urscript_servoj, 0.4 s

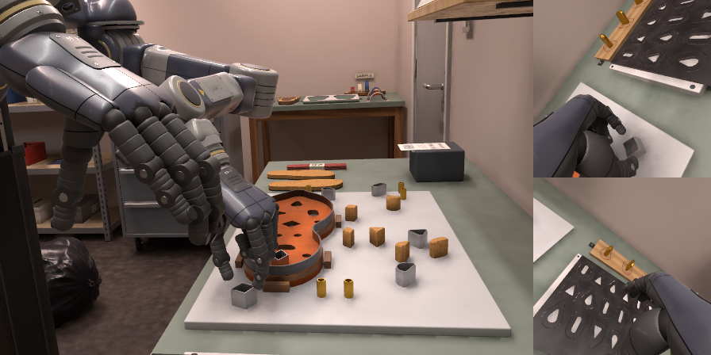R joints 85 69 -48 103 71 -97 2, 418 -443 215, 0 0 -100, 100 0 0, 96, tips 15 -12 123, 21 106 124, 4 106 125, -13 107 122, -28 104 102. L joints -13 75 -88 81 40 -77 73, 428 -197 53, 0 0 -100, -91 42 0, 20, tips 15 -22 124, 15 -71 125, 7 -43 74, -10 -40 66, -21 -39 59. Torso joints 572. Base. Camera 593 -780 331, -20 95 -24, 98 20 -6
servoj([1.4816, 1.2054, -0.8372, 1.7911, 1.2452, -1.6856, 0.0360]) # right
rq_move(0) # right
set_thumb([0.015, -0.012, 0.123]) # right
set_index([0.021, 0.106, 0.124]) # right
set_middle([0.004, 0.106, 0.125]) # right
set_ring([-0.013, 0.107, 0.122]) # right
set_little([-0.028, 0.104, 0.102]) # right
servoj([-0.2271, 1.3173, -1.5319, 1.4123, 0.6964, -1.3503, 1.2737]) # left
rq_move(202) # left
set_thumb([0.015, -0.022, 0.124]) # left
set_index([0.015, -0.071, 0.125]) # left
set_middle([0.007, -0.043, 0.074]) # left
set_ring([-0.010, -0.040, 0.066]) # left
set_little([-0.021, -0.039, 0.059]) # left
set_torso([0.572])
set_base([0.000, 0.000, 0.0000])

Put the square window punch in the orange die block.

servoj([-0.2310, 1.2885, -1.5468, 1.3971, 0.6686, -1.3336, 1.2890]) # left
rq_move(216) # left
set_thumb([0.015, -0.026, 0.124]) # left
set_index([0.015, -0.067, 0.125]) # left
set_middle([0.007, -0.044, 0.073]) # left
set_base([0.000, 0.000, 0.0001])
